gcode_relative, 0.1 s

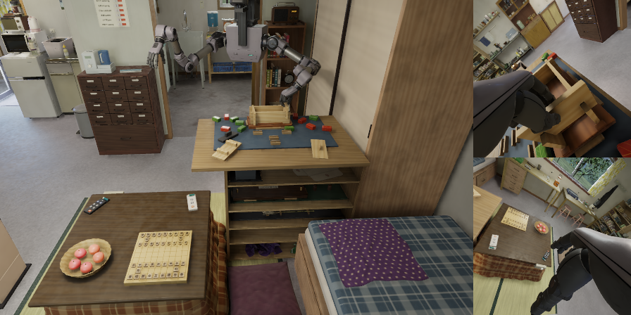R 593 -425 391, 0 0 -100, 100 0 0, 96, tips 15 -12 123, 26 105 124, 5 106 125, -16 106 122, -40 102 103. L 423 417 146, 1 -3 -100, -29 96 -3, 6, tips 15 -37 124, 22 -59 125, 5 -58 125, -12 -41 58, -27 -37 55. Base. Camera 2349 764 914, -80 -29 -52, -34 94 -1

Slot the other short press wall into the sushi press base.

T2 G91 G1 X0.0 Y-0.1 Z-2.7 A0.0 B0.0 C0.0 S0.0
